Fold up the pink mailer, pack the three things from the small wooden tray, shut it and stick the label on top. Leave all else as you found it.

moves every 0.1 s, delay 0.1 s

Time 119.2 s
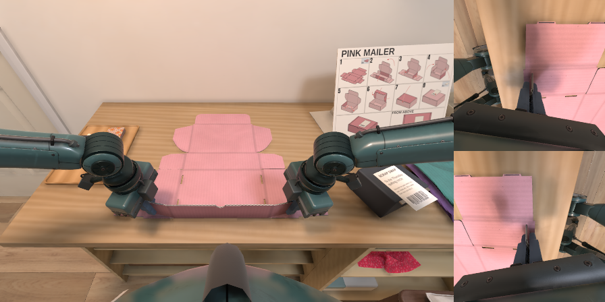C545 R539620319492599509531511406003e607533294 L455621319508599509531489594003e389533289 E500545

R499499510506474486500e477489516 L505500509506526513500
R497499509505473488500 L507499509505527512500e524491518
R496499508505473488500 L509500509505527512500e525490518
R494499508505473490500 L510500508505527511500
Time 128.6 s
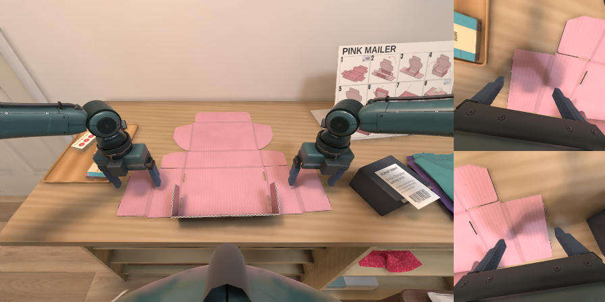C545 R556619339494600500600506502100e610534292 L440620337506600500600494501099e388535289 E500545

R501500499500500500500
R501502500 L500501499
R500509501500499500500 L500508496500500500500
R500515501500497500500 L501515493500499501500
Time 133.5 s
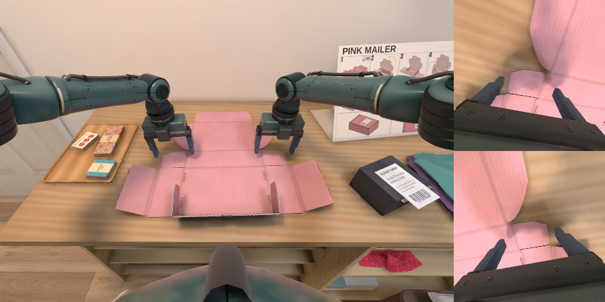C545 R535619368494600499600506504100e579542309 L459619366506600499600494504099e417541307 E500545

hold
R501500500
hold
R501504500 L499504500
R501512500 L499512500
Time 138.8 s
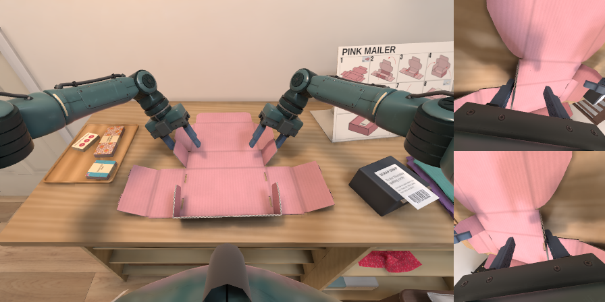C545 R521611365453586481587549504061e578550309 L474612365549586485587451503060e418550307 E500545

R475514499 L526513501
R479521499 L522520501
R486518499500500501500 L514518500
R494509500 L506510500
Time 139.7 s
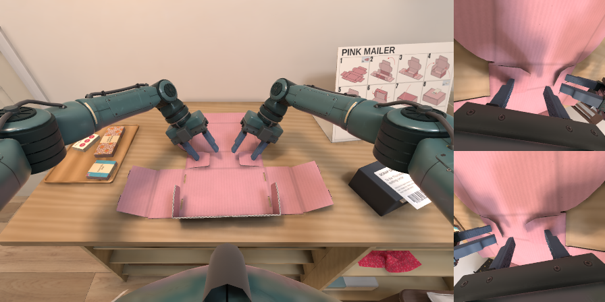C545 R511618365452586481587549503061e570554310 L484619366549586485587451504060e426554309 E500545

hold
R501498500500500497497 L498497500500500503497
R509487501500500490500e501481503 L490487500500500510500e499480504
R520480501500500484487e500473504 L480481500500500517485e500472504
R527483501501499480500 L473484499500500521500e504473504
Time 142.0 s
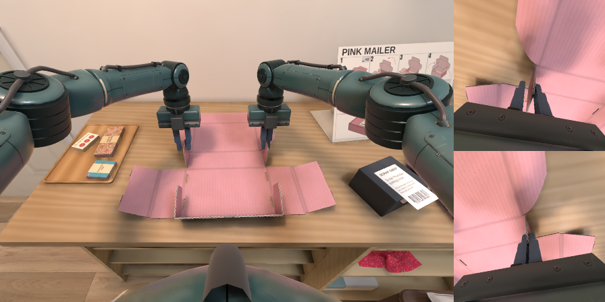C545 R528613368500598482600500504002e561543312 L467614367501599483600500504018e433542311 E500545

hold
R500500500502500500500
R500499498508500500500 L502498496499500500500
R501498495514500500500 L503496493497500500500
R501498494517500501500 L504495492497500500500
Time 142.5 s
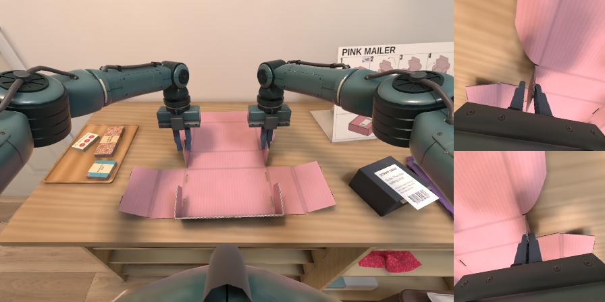C545 R528613367501599487600500504002e566541312 L467614366501598482600500504018e433542311 E500545

R501498492520500501500e537476490 L503495489497500500500
R501498490525500501500e534472488 L502495486496500500500
R501498487527500501500 L501495484495500500500
R501499485527499501500 L501496483495500500500
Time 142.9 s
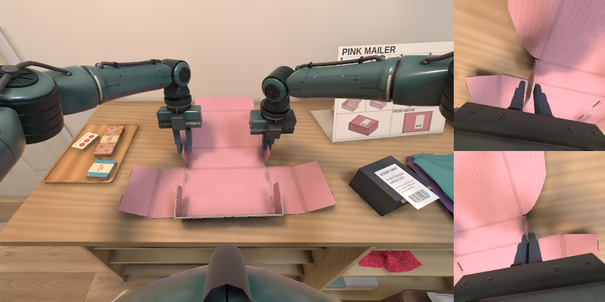C545 R528610364500598518600500504003e582530308 L469611361501597477600500504018e431540311 E500545

R500501485527499501500 L500499483495500500500
R500503484527499501500 L500500483495500500482e493497499
R499503488519499501500e511512497 L501501488e496496499
L500500496499500500500
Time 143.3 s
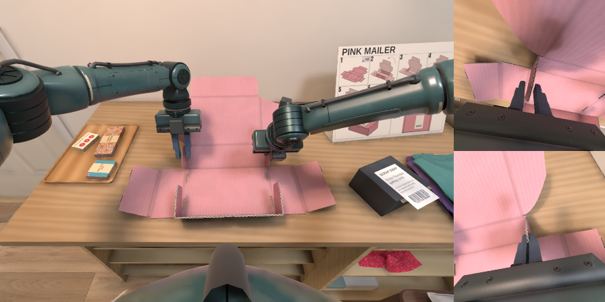C545 R529609357498580560600500504002e591527304 L469610353501595470600500504011e427538310 E500545

hold
R500504500499500500528 L500500500
hold
hold
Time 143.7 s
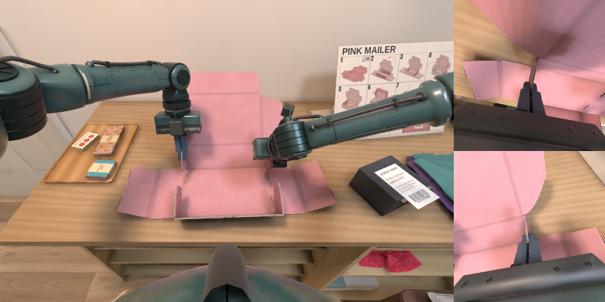C545 R528609356498579561600500504007e592527304 L469610352501595469600500504002e427538310 E500545

R500500501
hold
hold
R500499500
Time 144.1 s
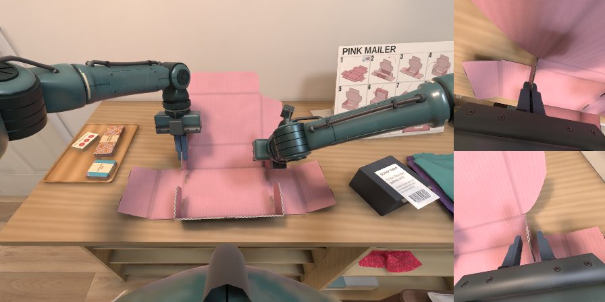C545 R528609356497579561600500504030e592528304 L469610352501595469600500504002e427538310 E500545

R500487490
R500470477500500500540
R500468474499495499540 L500503498507500500500
R500478478496487496540e511477487 L500506494515500501500
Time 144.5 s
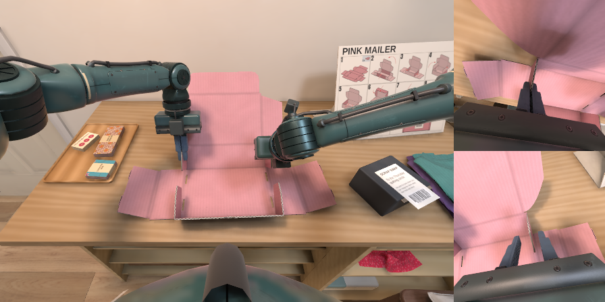C545 R528600348496579561600499507045e596522300 L469610352501596472600500504002e425537310 E500545

R500489485493479492539 L499508492520500501500
R500496490491473490500e510491490 L499510491521500501500
R500501493489471489500e510498493 L499511492521500501500
R500502494489470489500 L499512492520500501500
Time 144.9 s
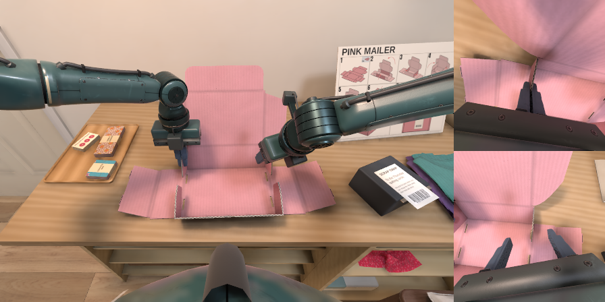C545 R529597343487587547589489543081e600517296 L469612348500600503600500504002e413530306 E500545

R499501493490470489500 L498514492519500501500
R500501492490470489500 L498515492519500501500
R501501493490469489500 L498516492518500501500
R501502493490469489500 L499516492517500501500
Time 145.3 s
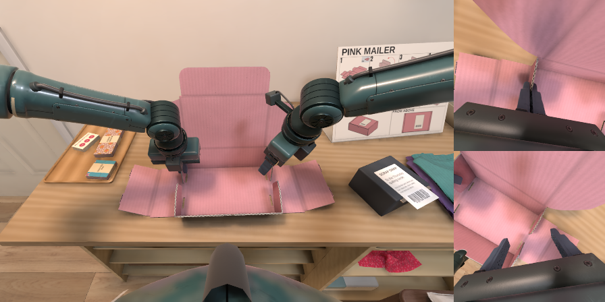C545 R529597340485595527559486580084e599515296 L469615345499594535600500504002e409528303 E500545

R502502492490470489500 L499513494510500500500
R502501492490470489500 L499510496502500500500
R502500492490469489500
R503501493490470489500e484500509
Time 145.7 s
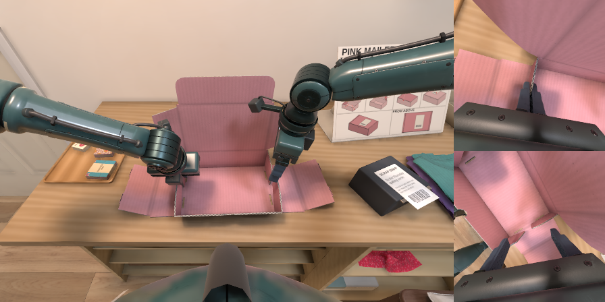C545 R530598336493599508515493599084e595516299 L469617344498589546600500504002e409529303 E500545

R502501496493479492500
R501500499497491496500
R501500500
hold
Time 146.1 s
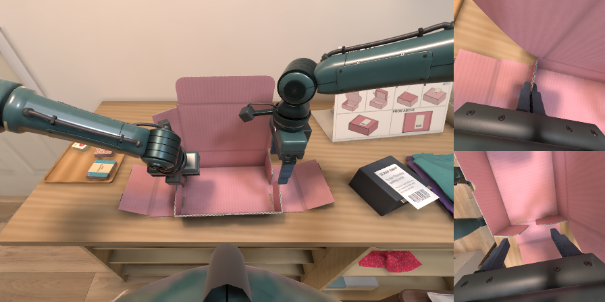C545 R530598335500600501495499600084e592516301 L469616344498589546600500504002e408529303 E500545

hold
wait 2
R500501502
hold
hold
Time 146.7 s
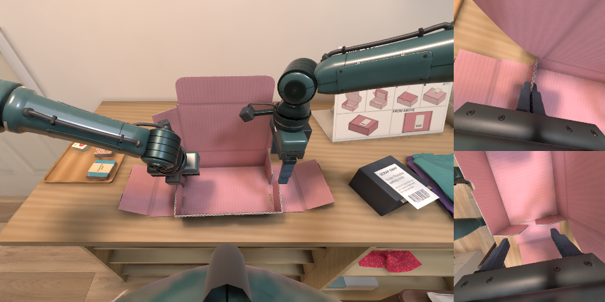C545 R530598335500600501496499600084e592516301 L469616344498589546600500504002e408529303 E500545

R499511502e498502504
R498520505500500500496e495507507
R498520506e493509507
R499514507500499500485
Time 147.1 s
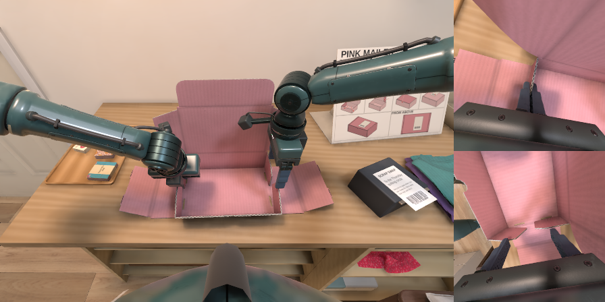C545 R530605337500600501496499600080e590520303 L469618344498589546600500504002e409530303 E500545

R500512507
R500513506500500500484
R501514504
R501514502500500500492
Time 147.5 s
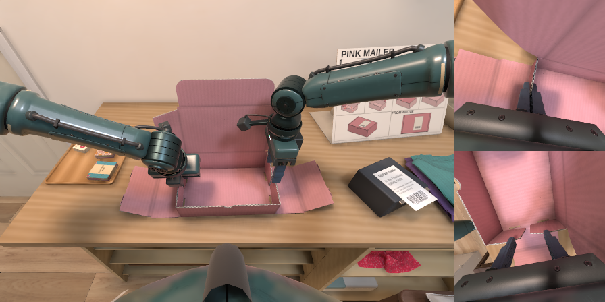C545 R529608340499600501495499600054e588522304 L469618344498589546600500504002e409530303 E500545

R501512499
hold
hold
L500501501500500500500
hold
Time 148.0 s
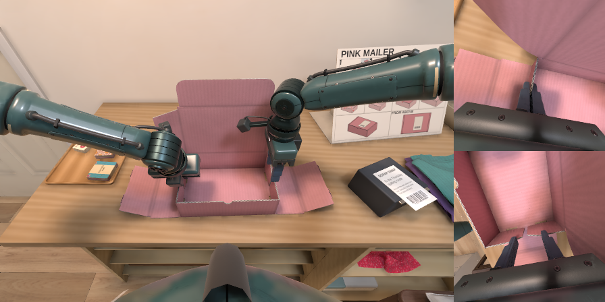C545 R529609341499600501495498600048e588523304 L470618344499589546600500504002e409530303 E500545

hold
hold
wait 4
R501507497 L500501500500500500528
R501506497
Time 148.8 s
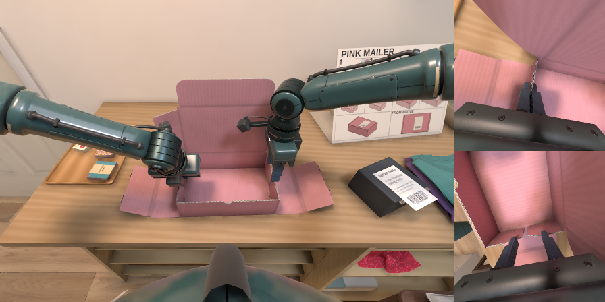C545 R529609341499600502495498600048e588523304 L470618344498589546600500504008e409530303 E500545

L500500501
L500497499499500500483
L500483489498500500500
L499468479498500500482
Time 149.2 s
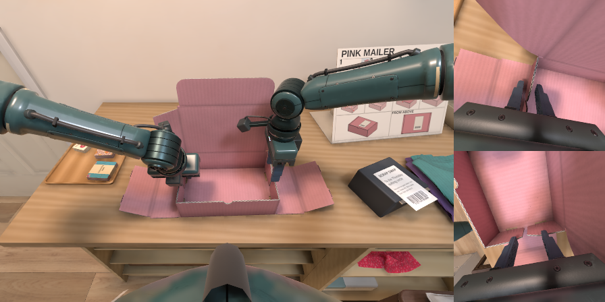C545 R529609340499600502495498600048e588523304 L470615342499590545600500504015e408528302 E500545

L495460477498500498500e483474484
L489463481496500496500
L475479490489501490500
L460496498483503483500
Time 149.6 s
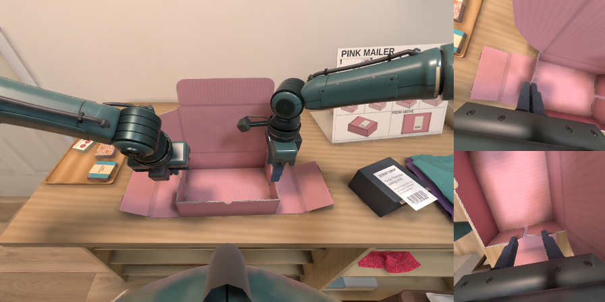C545 R529609341499600502495498600049e588523304 L464601334506593537600492503003e395520292 E500545

L453503502481504479500
L453504503482503479500
L454509505487503485500
L453516508493502491500
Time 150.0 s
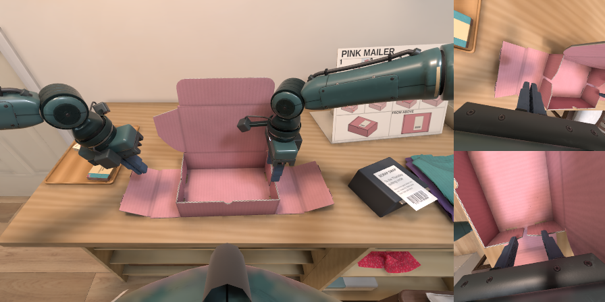C545 R529609341499600502495498600049e588523304 L443603335534593513594465504003e378530274 E500545

L456523510497501496500e491512487
L461529510e497509496
L477539507
L492546503
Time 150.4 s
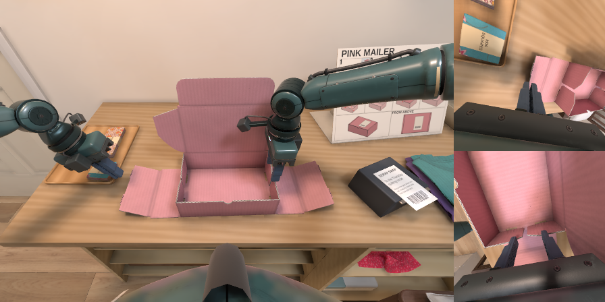C545 R529609341499600502495498600049e588523304 L428613339538592511592462504003e375534271 E500545

L500531500
L501510500
hold
hold
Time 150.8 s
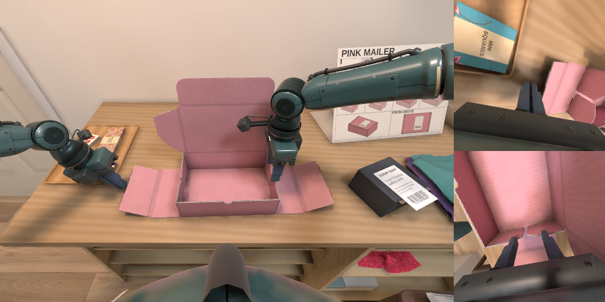C545 R529609341499600502495498600049e588523304 L427623339537592511592462504003e377539274 E500545

hold
hold
L514495501502499500504
L526489503505499500510
L528481502509497500500
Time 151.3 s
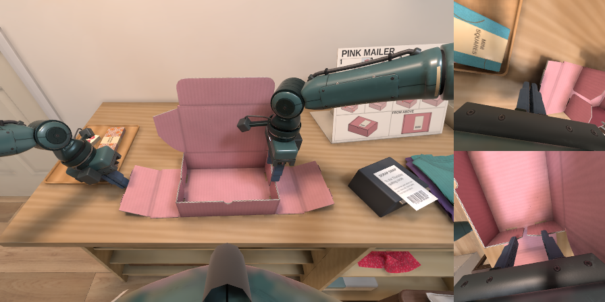C545 R529609341499600502495498600049e588523304 L432621339537592514593462504012e377538274 E500545

L526477501511495499513
L520476501510496497500
L516478501507497497517
L514481501505498497500
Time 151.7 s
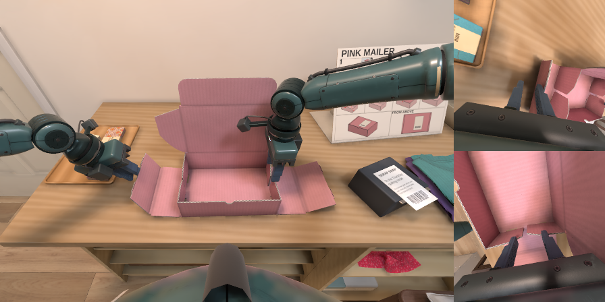C545 R529609340499600502495498600049e588523304 L441610340538588530591459504033e375535271 E500545

L513485501504498497518
L511489501504498497500
L511491501503499497517
L514493501504498496500
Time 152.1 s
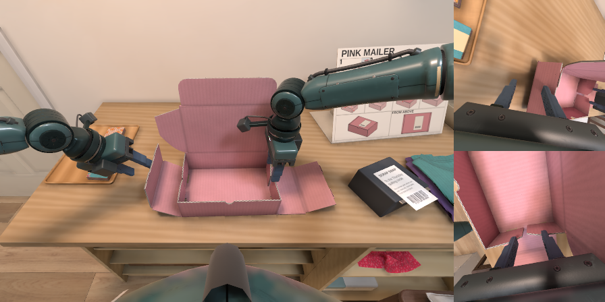C545 R529609340499600502495498600049e588523304 L446605340541584536589455503060e375534270 E500545

L516495501506497494517
L518497502507496492500
L520499502507496491507
L525502501505497491500
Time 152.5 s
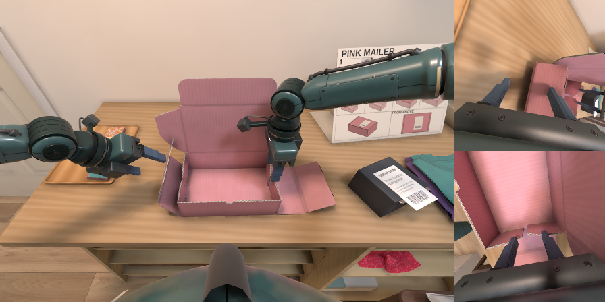C545 R529609340499600502495498600049e588523304 L453603340546576545585447503079e375535270 E500545

L530506500503498491500
L533509501
L533511501500500500496
L528512501499500511500
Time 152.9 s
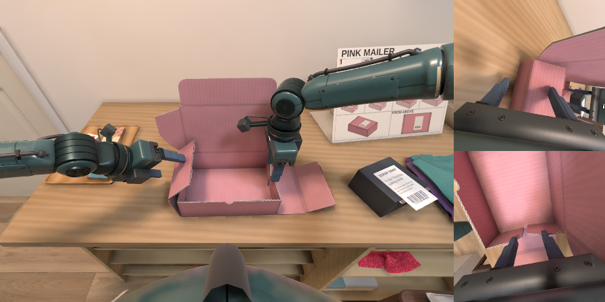C545 R529609340499600502495498600049e588523304 L468606341552570549579439503078e379542278 E500545

L520514500499500522494
L512516500499501527500e536491540
L505517500499501527489e538490536
L500519501502499524500e534496529
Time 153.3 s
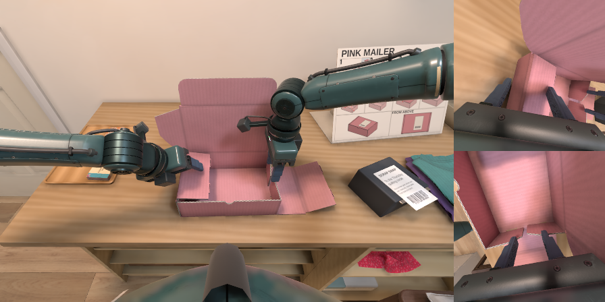C545 R529609340499600502495498600049e588523304 L474612341525584548595470503064e393540294 E500545

L497520501505499519484
L497517500504499514500
L497513500502499511482
L496509500501500509500
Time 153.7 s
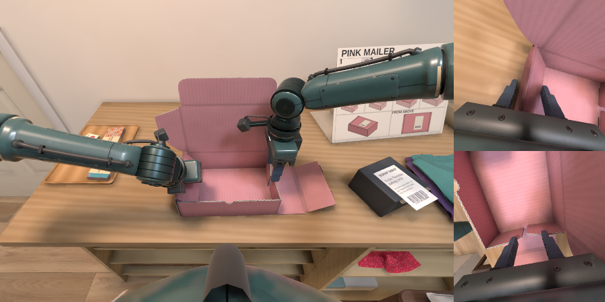C545 R529609340499600502495498600049e588523304 L473619341505584553600492504039e403541301 E500545

L495507501500500507483
L494504501499500504500
L491503501499500502483
L490501501500499498500
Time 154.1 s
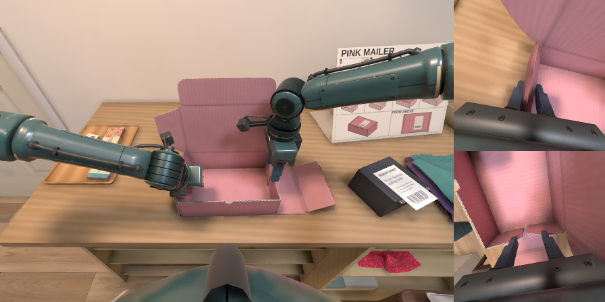C545 R529609340499600502495498600049e588523304 L471620341500585553600499503017e405542302 E500545

R501507498499500499500 L492499500500499496491
L494498501500500497493
L497498501500500499494
L499498501500499499495
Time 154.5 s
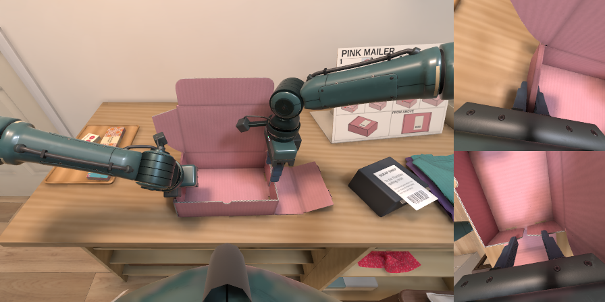C545 R529609340499600502495498600049e588523304 L469620341502585553600496503010e402542300 E500545

L500498501500499498495
hold
hold
hold
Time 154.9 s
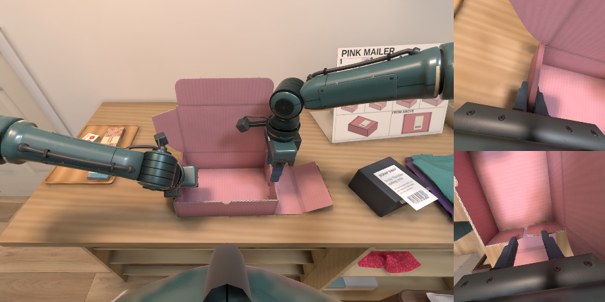C545 R529609340499600502495498600049e588523304 L469620341500585553600498504009e403542300 E500545

hold
L501499501500500496509
L501500501
L501501501
